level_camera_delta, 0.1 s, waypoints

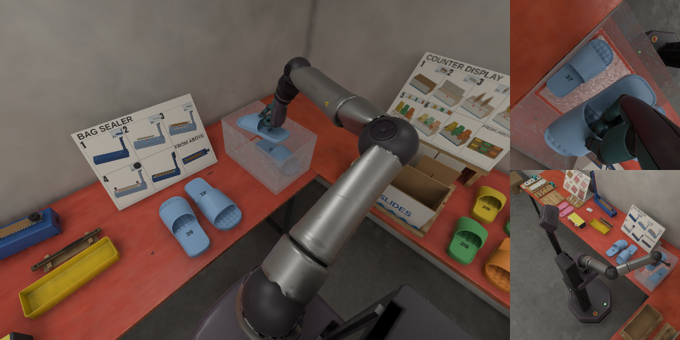R 26 514 721, -70 52 48, 35 85 -39, 0, tips 16 39 124, 17 51 125, 7 45 63, -10 43 56, -22 42 51. Base. Head -42 48. Camera 1527, 0 74 67, 100 0 0

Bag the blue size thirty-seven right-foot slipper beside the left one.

R491575494500499500500t506522491i504479490m500500501r500499501l500500500 B500500500 E503499
